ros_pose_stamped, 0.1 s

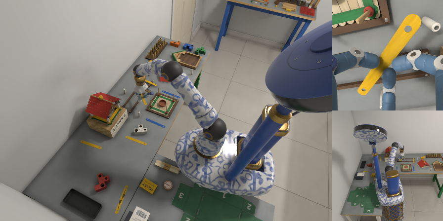R 518 -304 99, 1 0 -100, 83 56 1, 14, tips 0 -20 133, 13 8 131, -7 7 132. Base. Camera 212 563 1183, 9 -59 -80, -98 -19 3
pose: {position: {x: 0.5179, y: -0.3042, z: 0.0995}, orientation: {x: 0.470, y: 0.883, z: 0.003, w: 0.005}}
gripper: {position: 0.0141}
thumb: {thumb_x: 0.0000, thumb_y: -0.0204, thumb_z: 0.1329}
index: {index_x: 0.0128, index_y: 0.0079, index_z: 0.1311}
middle: {middle_x: -0.0071, middle_y: 0.0066, middle_z: 0.1320}
base: {forward: 0.0000, left: 0.0000, turn_left: 0.000}

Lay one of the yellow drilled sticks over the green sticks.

pose: {position: {x: 0.4771, y: -0.3259, z: 0.1227}, orientation: {x: 0.612, y: 0.791, z: 0.004, w: 0.002}}
gripper: {position: 0.0000}
thumb: {thumb_x: 0.0000, thumb_y: -0.0172, thumb_z: 0.1313}
index: {index_x: 0.0121, index_y: 0.0076, index_z: 0.1306}
middle: {middle_x: -0.0054, middle_y: 0.0031, middle_z: 0.1302}
base: {forward: 0.0000, left: 0.0001, turn_left: 0.000}
